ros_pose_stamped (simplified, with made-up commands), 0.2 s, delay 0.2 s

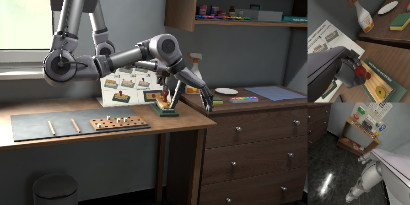R 384 -348 1072, 0 0 -100, 100 0 0, 96, tips 15 -12 123, 26 105 124, 5 106 125, -16 106 122, -40 102 103. L 452 405 916, -1 0 -100, -19 -98 0, 30, tips 15 -24 124, 22 -69 125, 5 -69 125, -11 -40 60, -27 -38 54. Base. Camera 81 -1423 1413, 16 94 -29, 99 -15 6
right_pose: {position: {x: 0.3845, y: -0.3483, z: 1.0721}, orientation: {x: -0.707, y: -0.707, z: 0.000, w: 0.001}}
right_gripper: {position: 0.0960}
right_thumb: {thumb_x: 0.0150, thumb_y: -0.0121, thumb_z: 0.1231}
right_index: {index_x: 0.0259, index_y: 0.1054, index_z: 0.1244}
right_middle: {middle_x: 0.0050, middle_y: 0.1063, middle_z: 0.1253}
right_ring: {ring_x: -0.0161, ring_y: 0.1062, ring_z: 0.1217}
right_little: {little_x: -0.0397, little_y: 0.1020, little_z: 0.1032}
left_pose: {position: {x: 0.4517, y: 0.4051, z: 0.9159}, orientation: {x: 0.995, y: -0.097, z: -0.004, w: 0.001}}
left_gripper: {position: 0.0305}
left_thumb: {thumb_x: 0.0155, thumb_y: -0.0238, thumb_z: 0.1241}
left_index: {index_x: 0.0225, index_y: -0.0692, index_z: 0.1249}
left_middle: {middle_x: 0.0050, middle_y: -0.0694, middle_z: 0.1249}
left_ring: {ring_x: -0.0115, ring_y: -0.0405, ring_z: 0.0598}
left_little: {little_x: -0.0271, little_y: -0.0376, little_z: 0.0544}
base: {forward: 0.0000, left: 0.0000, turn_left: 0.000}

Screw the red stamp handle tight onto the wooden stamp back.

right_pose: {position: {x: 0.3846, y: -0.3479, z: 1.0720}, orientation: {x: -0.707, y: -0.707, z: 0.000, w: 0.000}}
right_thumb: {thumb_x: 0.0150, thumb_y: -0.0120, thumb_z: 0.1231}
left_pose: {position: {x: 0.4507, y: 0.4053, z: 0.9159}, orientation: {x: 0.844, y: -0.536, z: -0.001, w: 0.003}}
left_gripper: {position: 0.0155}
left_thumb: {thumb_x: 0.0173, thumb_y: -0.0456, thumb_z: 0.1176}
left_index: {index_x: 0.0215, index_y: -0.0576, index_z: 0.1220}
left_middle: {middle_x: 0.0050, middle_y: -0.0579, middle_z: 0.1209}
left_ring: {ring_x: -0.0115, ring_y: -0.0415, ring_z: 0.0568}
left_little: {little_x: -0.0271, little_y: -0.0386, little_z: 0.0525}
